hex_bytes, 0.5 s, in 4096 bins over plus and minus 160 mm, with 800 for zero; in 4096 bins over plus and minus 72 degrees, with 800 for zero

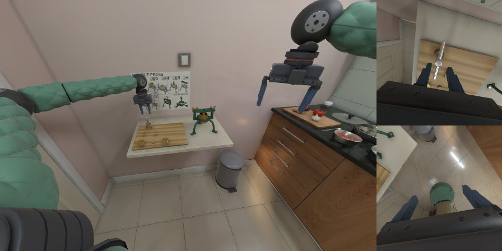R 302 171 384, 0 100 0, 91 0 -41, 110. L -292 403 774, 0 100 0, 99 -1 16, 37. Camera 534, 0 55 83, 100 0 0

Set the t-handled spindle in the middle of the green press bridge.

8027FD8018008007FF0007FD7E68218008007FFA8B
